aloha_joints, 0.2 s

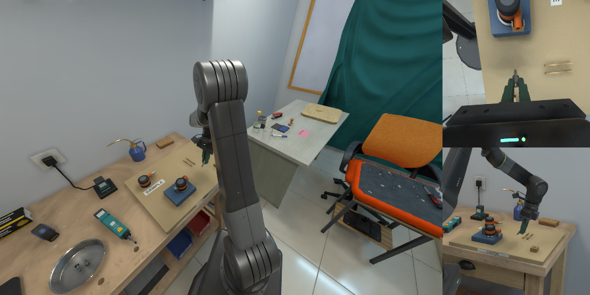R joints -42 38 83 15 67 55, 420 305 100, -25 9 -97, 34 94 0, 9. Torso joints 486. Base. Camera -88 31 658, 73 26 -63, 34 -94 0
[-0.727, 0.655, 1.454, 0.254, 1.169, 0.960, 0.08, 0.486, 0.000, 0.000, 0.000]

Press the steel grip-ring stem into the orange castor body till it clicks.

[-0.677, 0.725, 1.376, 0.433, 1.336, 0.862, 0.00, 0.486, 0.000, 0.000, 0.000]
